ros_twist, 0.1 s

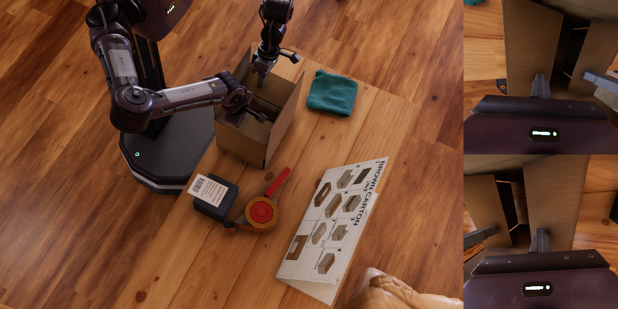R 430 -110 198, -1 32 -95, 5 -95 -32, 0. L 423 23 198, 2 -32 -95, 5 -95 32, 0. Base. Camera 804 -821 1624, -21 36 -91, 86 51 0

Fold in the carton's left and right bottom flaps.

right_twist: {linear: {x: 0.004, y: -0.015, z: 0.091}, angular: {x: 0.10, y: -0.06, z: 0.00}}
right_gripper: {position: 0.000}
left_twist: {linear: {x: 0.008, y: 0.020, z: 0.093}, angular: {x: -0.12, y: 0.07, z: 0.00}}
left_gripper: {position: 0.001}
cmd_vel: {linear: {x: 0.000, y: 0.000}, angular: {z: 0.00}}
